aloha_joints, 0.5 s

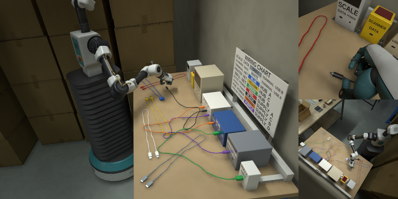R joints -17 52 123 34 -54 55, 414 -342 894, 11 34 -93, 95 -31 0, 13, tips 17 28 107, 17 67 108, 7 44 74, -10 40 66, -21 39 59. Torso joints 370. Base. Camera -421 -1488 1658, 42 73 -53, 83 -56 -10
[-0.292, 0.908, 2.149, 0.590, -0.945, 0.956, 0.13, 0.017, 0.028, 0.107, 0.017, 0.067, 0.108, 0.007, 0.044, 0.074, -0.010, 0.040, 0.066, -0.021, 0.039, 0.059, 0.370, 0.000, 0.000, 0.000]

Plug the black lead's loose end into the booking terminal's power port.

[-0.240, 0.849, 2.100, 0.605, -0.968, 0.881, 0.14, 0.017, 0.028, 0.107, 0.017, 0.067, 0.108, 0.007, 0.044, 0.074, -0.010, 0.040, 0.066, -0.021, 0.039, 0.059, 0.370, 0.000, 0.000, 0.000]
